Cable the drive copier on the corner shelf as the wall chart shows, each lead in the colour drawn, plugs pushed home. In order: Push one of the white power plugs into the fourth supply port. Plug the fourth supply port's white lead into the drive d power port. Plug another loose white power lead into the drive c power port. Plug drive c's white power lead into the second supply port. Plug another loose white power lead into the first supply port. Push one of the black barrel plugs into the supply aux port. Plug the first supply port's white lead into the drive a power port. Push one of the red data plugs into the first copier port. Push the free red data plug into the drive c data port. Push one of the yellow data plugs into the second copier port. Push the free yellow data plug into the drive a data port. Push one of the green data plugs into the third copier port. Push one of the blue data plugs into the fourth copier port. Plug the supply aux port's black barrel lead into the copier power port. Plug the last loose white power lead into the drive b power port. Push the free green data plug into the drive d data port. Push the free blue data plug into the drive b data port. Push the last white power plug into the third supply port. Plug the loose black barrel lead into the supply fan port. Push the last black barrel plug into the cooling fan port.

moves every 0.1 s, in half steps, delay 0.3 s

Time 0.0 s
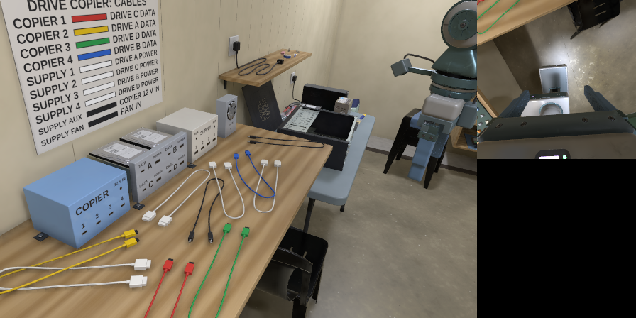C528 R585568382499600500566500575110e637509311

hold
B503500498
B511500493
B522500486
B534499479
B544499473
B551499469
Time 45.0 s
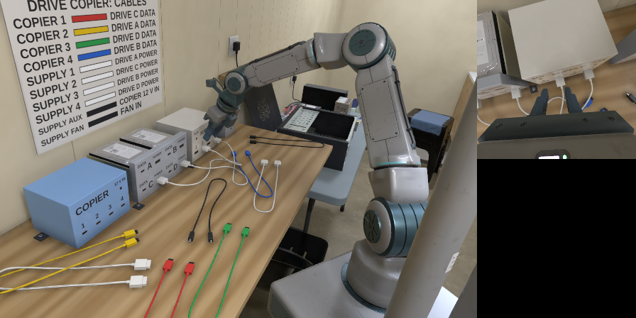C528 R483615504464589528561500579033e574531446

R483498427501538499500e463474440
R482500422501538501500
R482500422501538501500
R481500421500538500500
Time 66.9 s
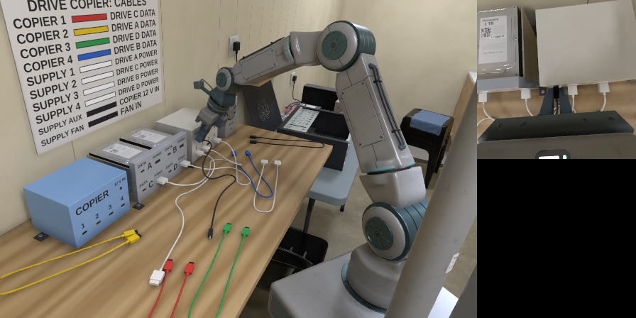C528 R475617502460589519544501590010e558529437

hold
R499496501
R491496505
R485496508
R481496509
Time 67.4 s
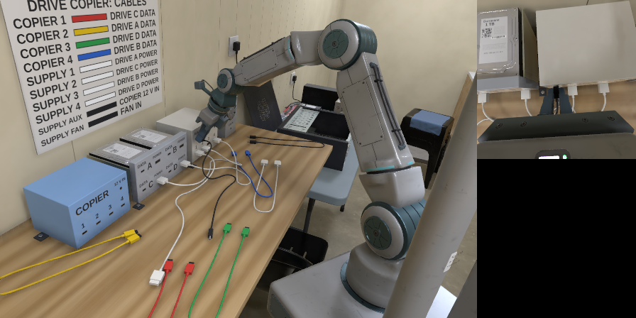C528 R475617502459589520544500590010e559528436

R482496510
hold
R493496504
R501496499
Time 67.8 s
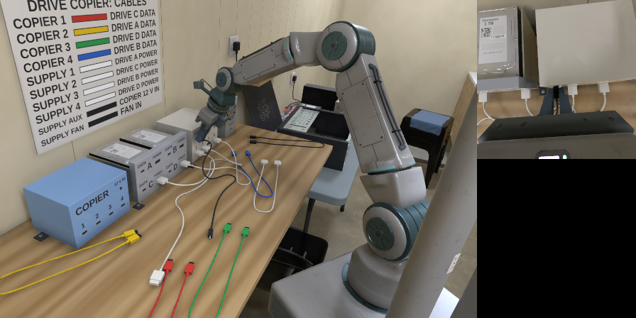C528 R475617502461590518544501590010e557530437

R503496497
hold
R503496500
hold
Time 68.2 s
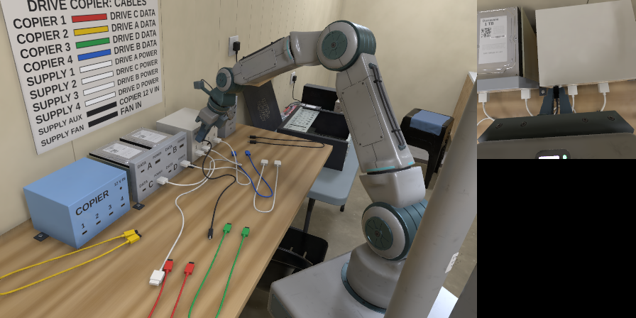C528 R475617502460589519544501590010e558529437

R503496500500500500523
hold
hold
R501500499
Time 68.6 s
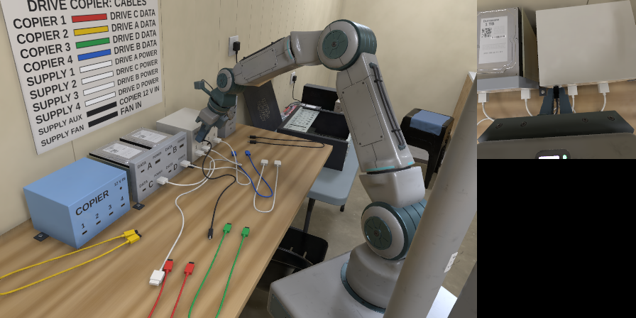C528 R475617502459589520544500590010e558528437

R501498499
R510478494500496500500
R521458484500490500500
R518458463501484501500
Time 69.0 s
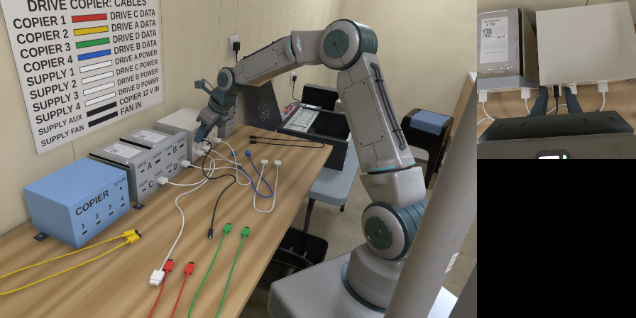C528 R475616502459589520544500590033e559528436

R506474444500478500500
R496492435500472500500
R493502434500466500500
R492506424499462501500
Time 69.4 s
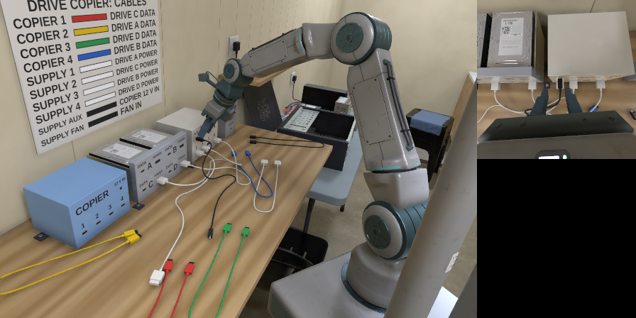C528 R478608495457589516534500594033e565523431

R488508411499460501500
R486508403499462499500
R486510403499462499500
R487510404499462501500
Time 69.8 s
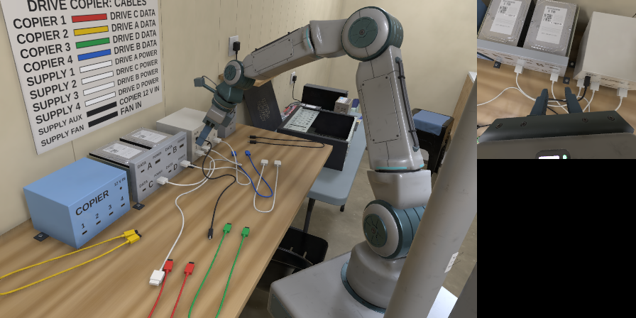C528 R477609481454589505511500599033e568522430

R490510404499462501500
R490508404500462500500
R489508403500462500500
R489510403500462500500
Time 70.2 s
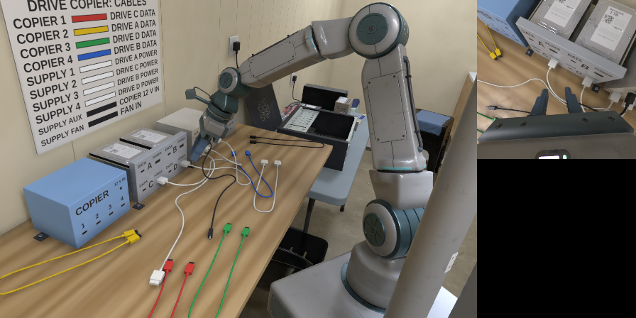C528 R474611460454589492482500598033e570520427

R490510404497462500500
R490510404497462500500
R490510404500462500500
R490508404500460500500
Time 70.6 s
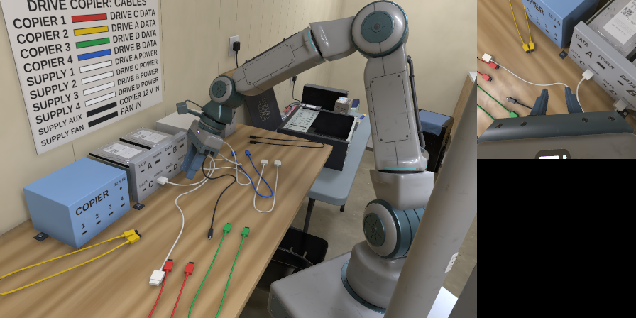C528 R471614436459589478452500588033e569519425

R490508404499462501500
R492510406499462501500
R492510406500462500500
R492508406499462499500
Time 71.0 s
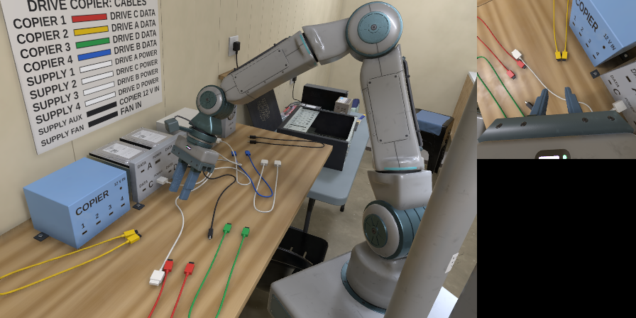C528 R469616415467588467429500570033e565520426

R490508407499462499500
R492508419500462500500
R496508429499464501500
R498508443499468501500
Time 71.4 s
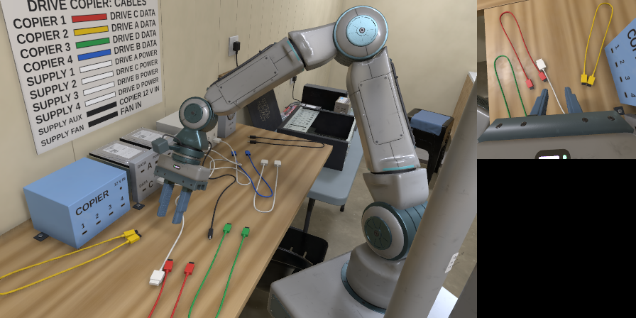C528 R468618394479588458412501547033e557523426

R497510454500470500500
R496522456500476500500
R497530457500484500500
R497520473
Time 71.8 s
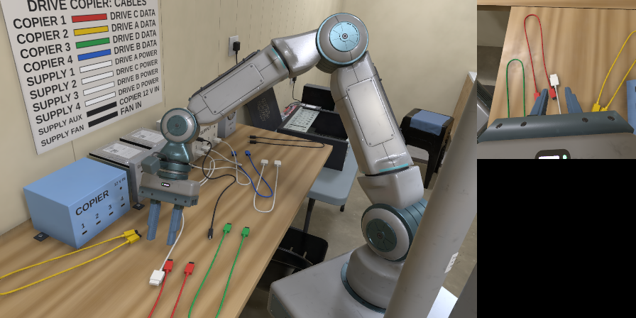C528 R467620381490588454403500523033e549527428

R499506490500498500500
hold
R501500501
R501502501
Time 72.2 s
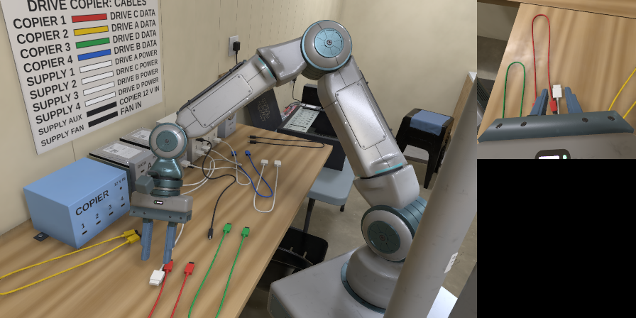C528 R466624375493588454401501515033e543530427

R500512500511502498500
R500522500523504496500
R499526496524502497500
R500528497520502498500
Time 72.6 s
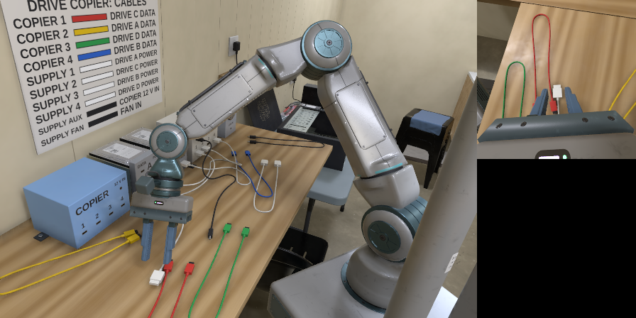C528 R466625375494590457401501516033e543530426

R500532503
R497530503
R488518505497500500500
R481506506493500501500
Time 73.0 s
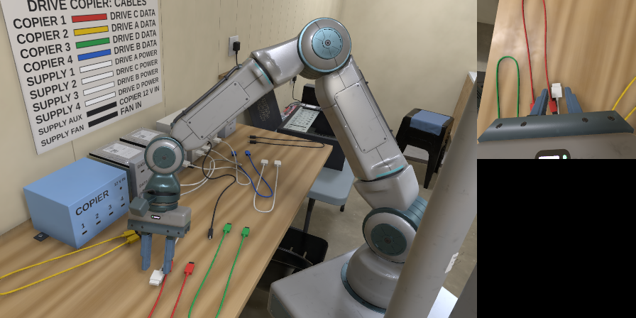C528 R466631375495595469402500517033e540528419

R483502507484500503500
R490504506476500506500
R497506505480500504500
R500508503487500503500
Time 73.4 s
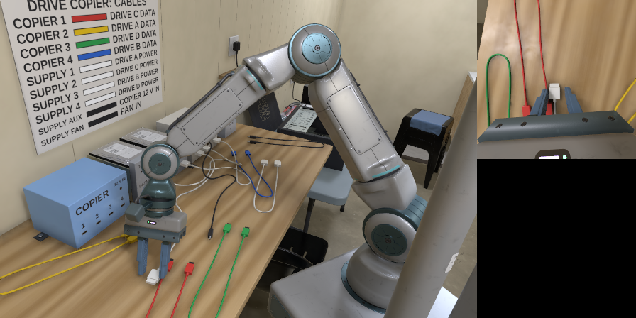C528 R463634376494593464402500517033e536532423

hold
hold
R499508501500500500500
hold
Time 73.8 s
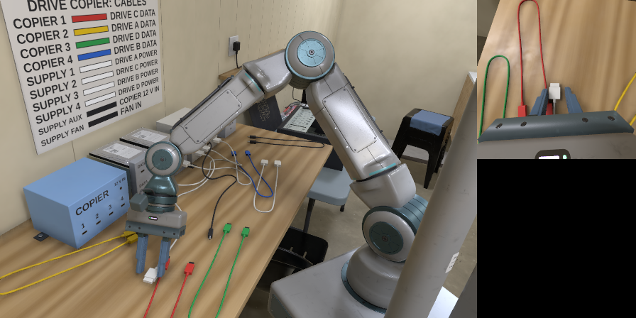C528 R462635377492588454402500518033e537536431

R500508500500500500467
hold
hold
hold
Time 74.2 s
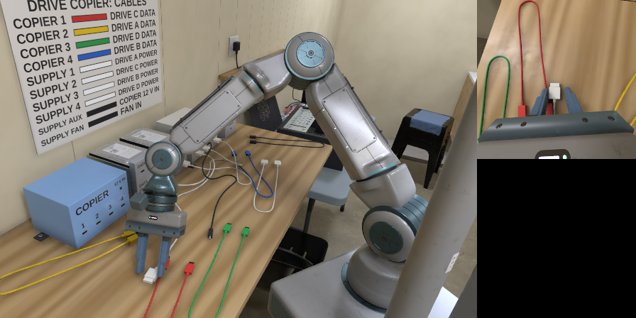C528 R462635377492588453402501518030e537536431

R496504501
R493488504
R490474506501502501500
R488474505501514501500
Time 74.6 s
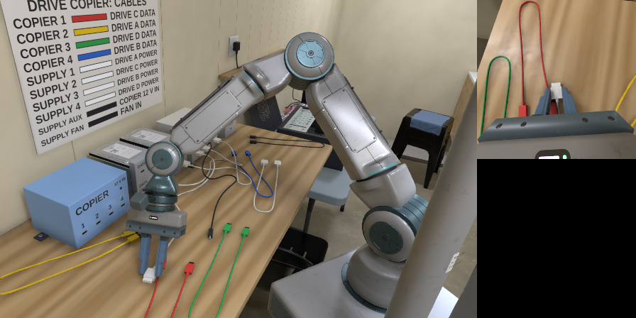C528 R463635376492588453402501518022e537537431

R488484505500528500500
R485492508500532500500
R482496510500532500500
R482496510500534500500
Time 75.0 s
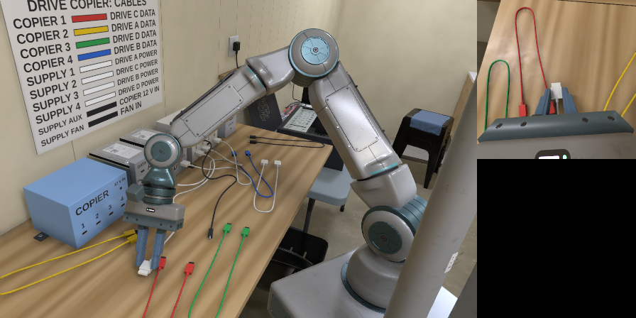C528 R460630378488588454403500525022e539534430

R484498509500532500500
R485504510501530501500
R485510510501526501500
R490520506500516500500
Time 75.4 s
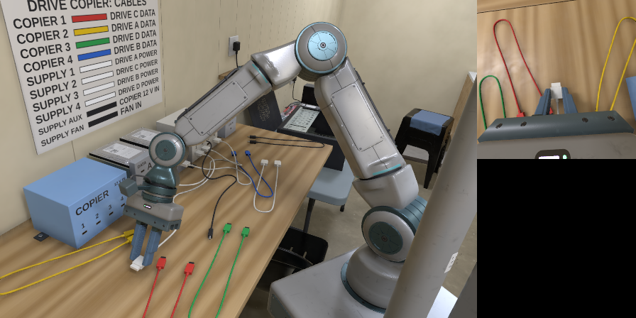C528 R456629380476588459414501551022e541530425

R494528505
R497522503500502500500
hold
hold
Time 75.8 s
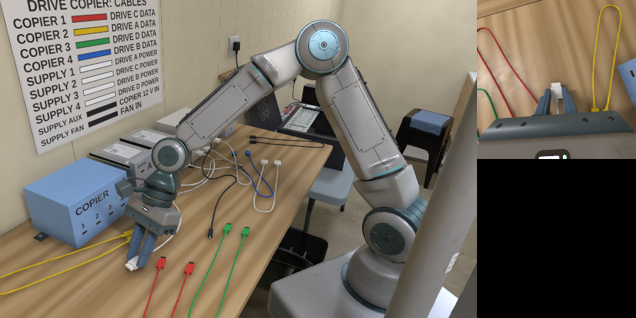C528 R454634381471588462421500561022e539530423

hold
R500500500500500500511
hold
hold
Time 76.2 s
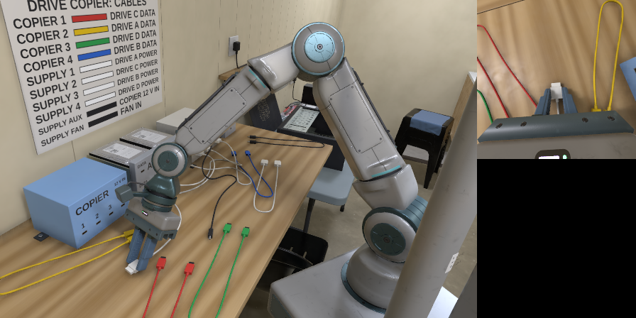C528 R454635382471588463421500562022e539530423

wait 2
R503504503
R503508503
R503506503
hold
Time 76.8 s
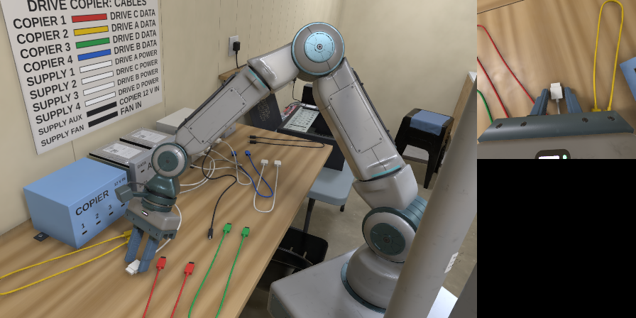C528 R454635381471588463421500562033e539530423

hold
R501504501500500500467
hold
hold
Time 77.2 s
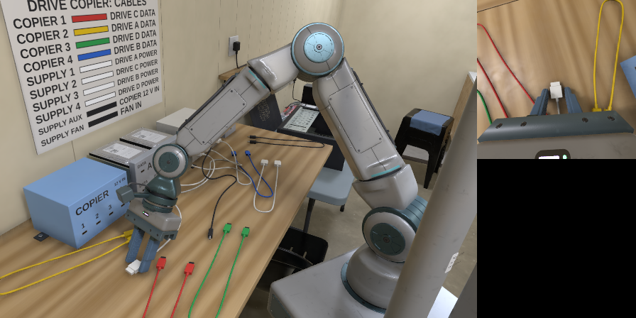C528 R454635382471588463421500562033e539531424

hold
R500492503
R501470507500504500500
R503450519500514500500
R505442536500526500500
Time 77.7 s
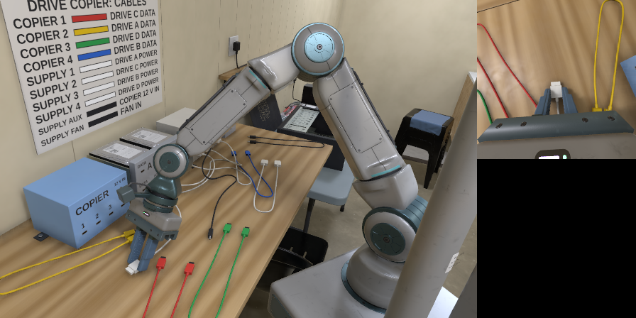C528 R454635382471588462421500562022e539531424

R507442553500534500500
R509446567500536500500
R510454571500536500500
R509468564500534500500
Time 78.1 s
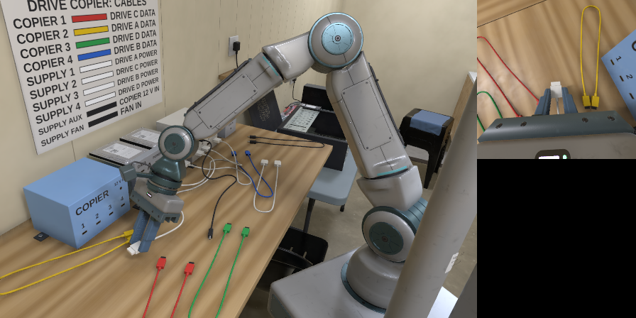C528 R455625388466588467431500572022e546525421

R508482557500534500500
R509488556500536500500
R512490564500538500500
R514494573501538499500
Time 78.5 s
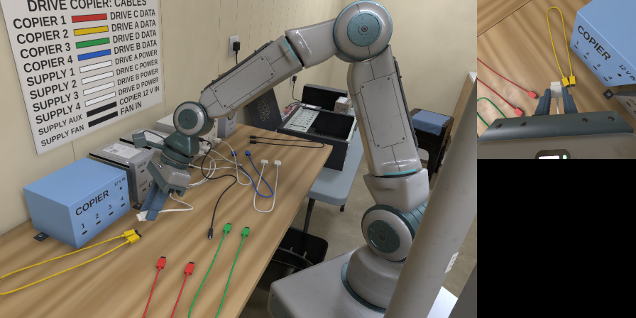C528 R457616402458588477452500588022e556519415

R514496579501538499500
R515496580500536500500
R518496580500536500500
R518496583500538500500
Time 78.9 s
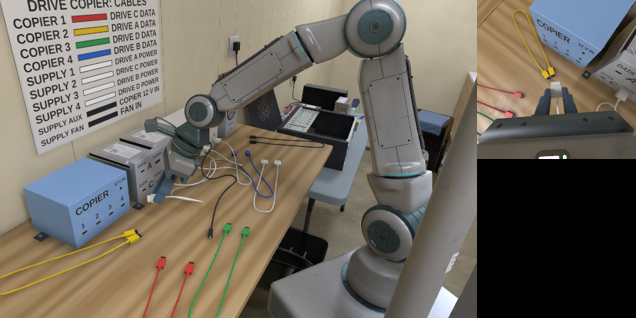C528 R459614417454588490479500598022e560516411

R516496579500538500500
R514496570503538500500
R510498563503536500500
R502500557500532500500
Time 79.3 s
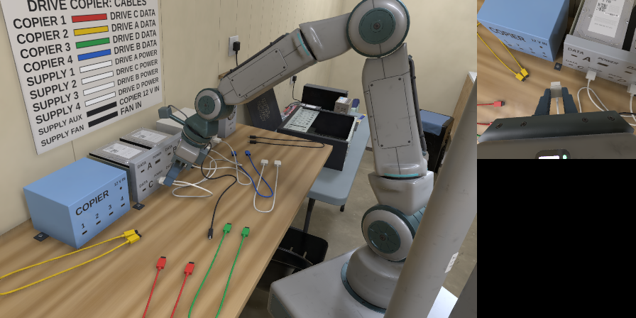C528 R462614435452588502507501600022e562515410

R488504553500530500500
R473506551500528500500
R472506538501522499500
hold
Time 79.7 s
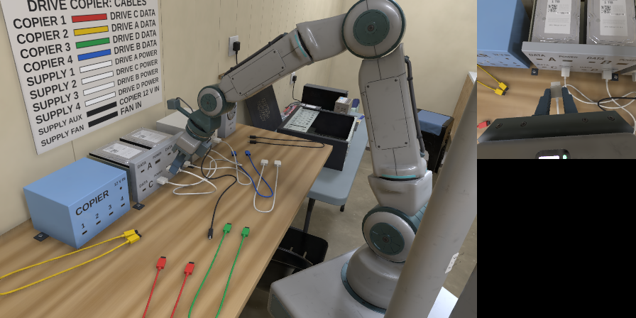C528 R464613448455588515532501595022e560516409

R498500504
hold
R500500500
hold
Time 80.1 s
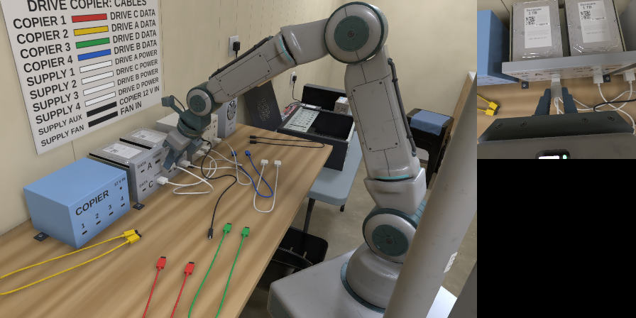C528 R459614454457588521544500590022e553518410

R496500501500500503500
R486500505
R481500509501500501500
R483500507501500501500
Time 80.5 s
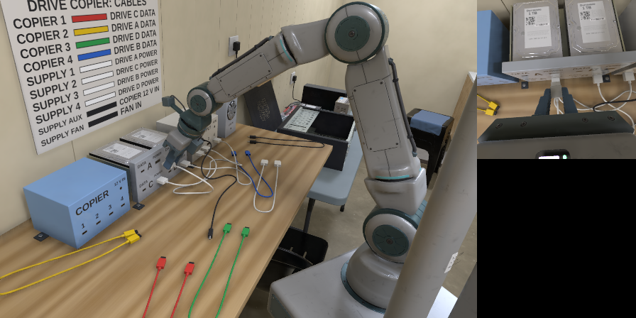C528 R459614454457588521543500590022e553518410

R486500505
R488498505
R487500506
R485498508
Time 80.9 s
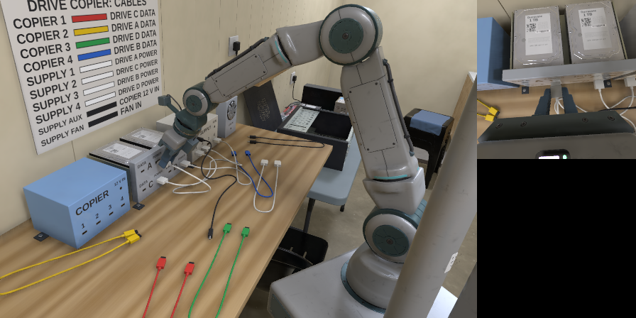C528 R455614456456587521544500590022e551520412

R481498509
R478500511
R480500510
R484500509
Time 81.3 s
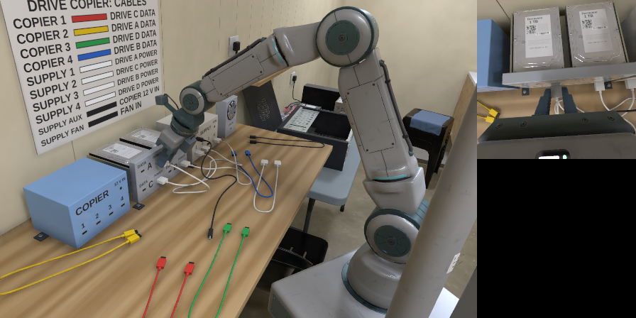C528 R454614456457588520543500590022e549521413

R493500504
R501500501
R504500499
hold
